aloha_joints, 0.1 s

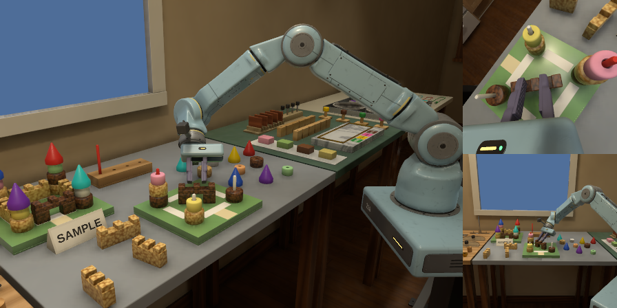R joints 16 53 11 77 20 82 32, 665 41 84, -3 77 -64, 100 5 1, 22. Torso joints 508. Camera 609 892 439, -4 -94 -33, -100 4 1
[0.280, 0.930, 0.194, 1.342, 0.354, 1.423, 0.561, 0.31, 0.508]

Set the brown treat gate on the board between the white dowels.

[0.260, 0.866, 0.157, 1.406, 0.427, 1.332, 0.639, 0.31, 0.508]
